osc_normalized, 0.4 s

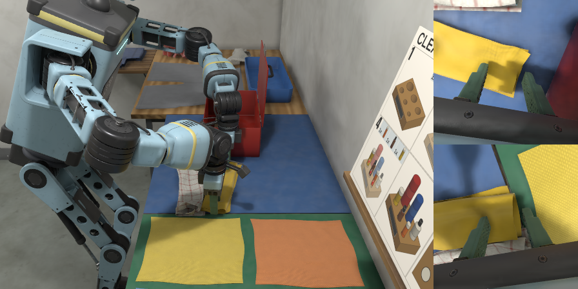R 447 -315 23, 1 6 -100, -12 -99 -6, 48. L 483 -87 26, -2 -6 -100, 9 99 -6, 51. Base. Camera 460 -1313 769, -1 87 -48, 100 1 0

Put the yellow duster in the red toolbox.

[0.003, -0.001, -0.059, 0.000, 0.000, 0.000, 0.13, 0.001, 0.000, -0.060, 0.000, 0.000, 0.000, 0.08, 0.000, 0.000, 0.000]
